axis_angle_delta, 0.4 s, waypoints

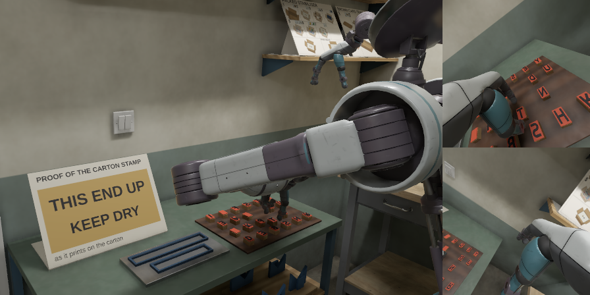R 562 -387 1368, 0 0 -100, 100 0 0, 119, tips 21 -14 152, 30 130 154, 6 130 155. L 552 -89 879, 0 0 -100, -100 3 0, 29, tips 21 -24 153, 22 -93 155, 9 -54 93. Base. Camera -314 978 1500, 72 -65 -26, -66 -75 4

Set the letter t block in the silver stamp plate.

right position: 0.0 0.0 0.0
left position: 0.3 0.2 -1.9; gripper: 2.1; thumb: 0.0 -0.4 0.1; index: 0.1 0.7 0.0; middle: 0.0 0.0 0.0
base: 0.0 0.0 0.0
